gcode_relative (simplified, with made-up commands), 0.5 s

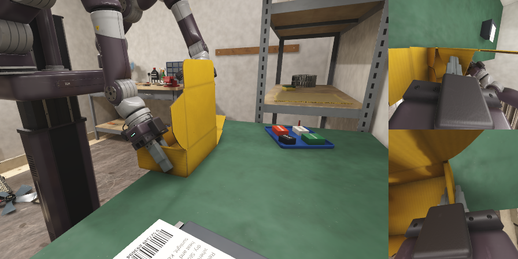R 521 -110 888, 58 2 -81, 3 -100 0, 13. L 530 122 1029, 41 -61 -68, -13 -78 61, 0. Base. Camera 796 -506 1126, -43 85 -29, 90 44 -2

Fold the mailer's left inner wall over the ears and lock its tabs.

T1 G91 G1 X0.6 Y-0.3 Z-0.4 A0.0 B0.0 C0.0 S4.1
T2 G91 G1 X-19.8 Y30.5 Z-0.6 A0.2 B0.5 C-0.1 S0.3
